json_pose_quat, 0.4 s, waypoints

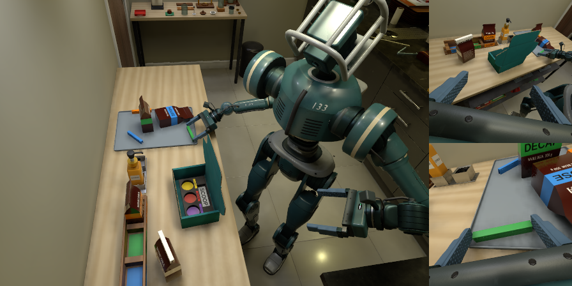R 201 -469 31, 82 -33 -47, -37 -93 0, 103. L 356 243 351, 29 -81 -51, -94 -34 0, 110. Base. Camera 850 321 997, -50 -49 -72, -73 68 5
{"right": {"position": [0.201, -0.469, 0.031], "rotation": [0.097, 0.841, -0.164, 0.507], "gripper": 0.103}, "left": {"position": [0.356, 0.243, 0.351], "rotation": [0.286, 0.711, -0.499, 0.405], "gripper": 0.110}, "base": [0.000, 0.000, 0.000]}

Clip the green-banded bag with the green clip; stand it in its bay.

{"right": {"position": [0.203, -0.473, 0.058], "rotation": [0.096, 0.843, -0.165, 0.503], "gripper": 0.093}}
